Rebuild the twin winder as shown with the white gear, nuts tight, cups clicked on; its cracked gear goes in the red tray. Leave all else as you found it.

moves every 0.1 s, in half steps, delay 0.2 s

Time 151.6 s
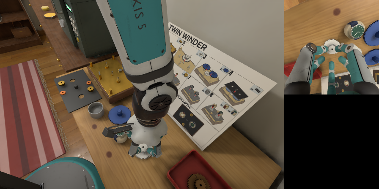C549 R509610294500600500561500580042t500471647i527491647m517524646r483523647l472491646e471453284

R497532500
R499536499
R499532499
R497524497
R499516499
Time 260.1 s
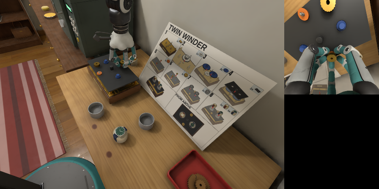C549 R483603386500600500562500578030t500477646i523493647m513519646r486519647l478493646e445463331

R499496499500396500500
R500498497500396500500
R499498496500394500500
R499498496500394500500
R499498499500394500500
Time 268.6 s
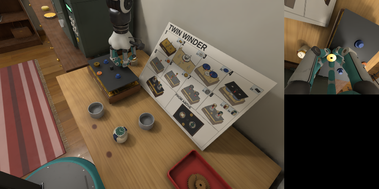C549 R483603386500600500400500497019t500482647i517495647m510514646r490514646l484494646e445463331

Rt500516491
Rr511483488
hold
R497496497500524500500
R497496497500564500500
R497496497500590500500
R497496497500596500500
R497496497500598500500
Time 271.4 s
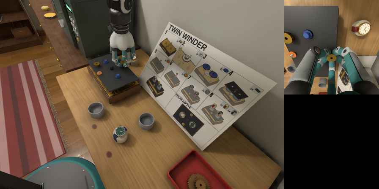C549 R484603386500600500589500454019t500482647i516495646m510514646r490515646l484495646e445463331

R497496497500576500500
R497496497500576500500
R497496497500576500500m489483488r507480488l521503488
R497496497500564500500
R497496497500544500500i481512487r505478488l521501488
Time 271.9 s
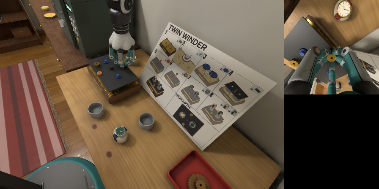C549 R484603386500600500534500406019t500482646i516493646m512512646r492516646l483496646e445463331

R497496497500532500500
R497496497500528500500i482513487m486485488r504478488l521500488
R497496497500526500500
R497496497500526500500i482514487m486486488l521499488
R497496497500528500500
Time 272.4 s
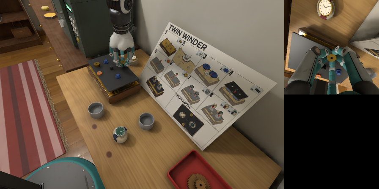C549 R484603386500600500509500400019t500482647i516492646m512512646r492515646l484496646e445463331

R497496497500528500500i482515487m485486488r503477488
R497496497500526500500i482516487l522498488
R500498497500500500500
Ri482517487m484487488r509483489l522497488
Rr512486490
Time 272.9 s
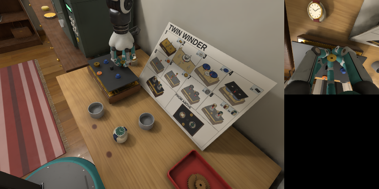C549 R484603386500600500496500400019t500483646i516493647m512513646r485509645l484496646e445463331

R499498496
Rr513487490l522497488
Rt500514492i481513487m486486488r513488490l521500488
Rt500507497i491506495m492493495r506494496l510499495
Rt500499500i500501500m499500500r500499500l500501500
Ri501500500m500501500r499500500l499500500
Rr499500500
R499492496t500500499i501501499m500501499r500501499l500499499
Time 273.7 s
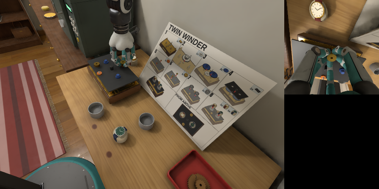C549 R483603386500600500496500400022t500481647i518492647m513514646r485511646l482495647e445463331

R500484497t500499499i501501499r499502499l499499499
R499474499t500496499i505500499m503504500r498505500l495498500
R499470499t500491500i509499500m505508501r497509501l491497500
R496472498501474499500t500493500i507499500m503507501r499509501
R495476497501434499500l496498500
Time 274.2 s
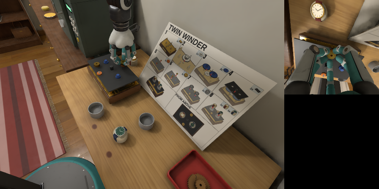C549 R483598386500600500497500400034t500474646i524492646m516519646r483517646l476492646e444460330

R489480497500406500500r500504500
R485482495500398500500r500502500
R480486496500398500500
R479490495500400500500
R480490496500400500500
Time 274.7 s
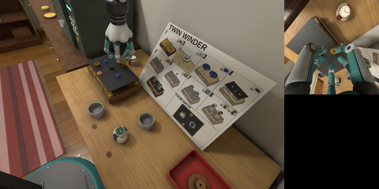C549 R480594386500600500575500433040t500472646i527491646m516522647r483522646l474491646e442456328

R481492493500398500500
R478494493500398500500
R479494495500400500500
R479492495500400500500
R479494495500398500500
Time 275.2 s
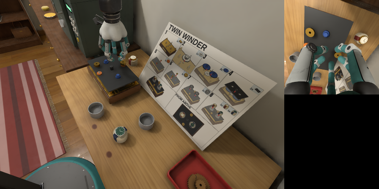C549 R474593385500600500598500521040t500472646i527491646m516522647r483522646l474491646e439453328

R479496495500398500500
R479496495500398500500
R478494496500398500500
R476494494500400500500
R478496493500400500500
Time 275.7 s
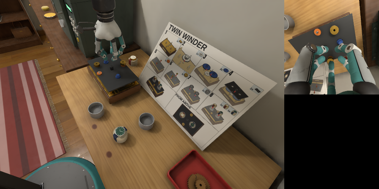C549 R469592384500600500540500592040t500472646i527491646m516522647r483522646l474491646e436450328

R479496495500398500500
R479496495500398500500
R479496495500398500500
R476496494500400500500
R476498494500400500500
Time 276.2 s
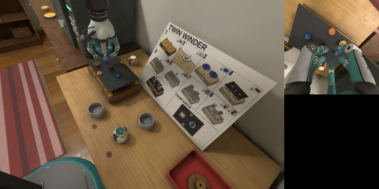C549 R463591383500600500449500586040t500472646i527491646m516522647r483522646l474491646e434448328

R479498495500398500500
R479500495500398500500
R478500493500398500500
R478500493501400499500
R480502496501400499500
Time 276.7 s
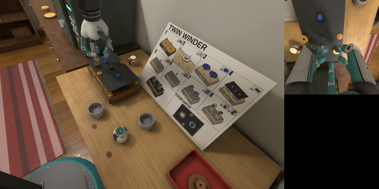C549 R457592382500600500400500509040t500472646i527491646m516522647r483522646l474491646e431447328

R482506495500398500500
R485510495500406500500
R489514497500420500500
R495510497500446500500
R497504497500476500500
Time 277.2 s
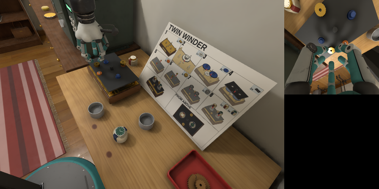C549 R454595382500600500426500433040t500472646i527491646m516522647r483522646l474491646e429447329

hold
hold
hold
R501512499
R503526500501500501500
R500532500
